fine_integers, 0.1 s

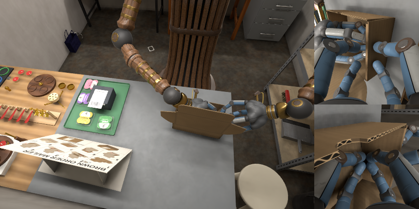R 641 146 29, 5 80 -60, 73 38 56, 10, tips 0 -16 179, 14 -1 177, -1 13 177, -16 0 179. L 642 193 85, -4 -77 -63, -68 48 -55, 45, tips 0 33 179, 32 1 178, 0 -32 179, -33 1 179. Base. Camera 1058 -45 862, -49 -12 -86, -18 98 -4
64084,14645,2941,-10488,-23343,-11902,993,0,-1633,17882,1365,-122,17712,-58,1321,17694,-1625,-16,17877,64229,19334,8488,9143,-23940,11137,4549,0,3326,17918,3155,51,17837,-10,-3183,17886,-3303,146,17936,0,0,0

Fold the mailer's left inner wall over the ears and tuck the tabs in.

63974,15597,2548,-10491,-23351,-11863,1470,0,-1580,17917,1736,14,17871,-58,1821,17994,-1663,-27,17895,64166,19306,8378,8697,-22643,12607,4411,0,3201,17861,3154,113,17833,-55,-3182,17885,-3063,-16,17858,-2,-7,2
